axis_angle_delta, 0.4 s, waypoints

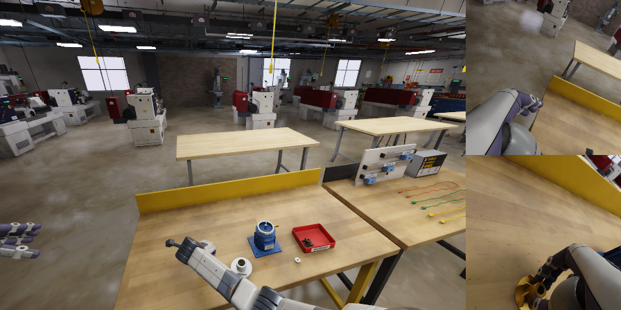R 643 -256 893, 0 0 -100, 56 -83 0, 14, tips 15 30 124, 24 60 126, 6 59 125, -10 41 63, -21 39 58. L 612 144 1314, 9 -81 -58, -97 -20 14, 96, tips 15 12 123, 21 -106 124, 4 -106 125, -13 -107 122, -28 -104 102. Base. Camera 125 -53 1643, 75 -53 -40, -57 -82 0

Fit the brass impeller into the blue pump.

right position: 0.1 0.0 0.1; rotation: 0.00 -0.01 1.00 4.2; gripper: 0.0; thumb: 0.2 1.5 -0.4; index: -0.1 -0.9 -0.3; middle: 0.0 -0.6 -0.2; ring: 0.0 0.0 -0.4; little: 0.1 0.0 -0.3
left position: 0.0 0.0 0.1
base: 0.0 0.0 0.0
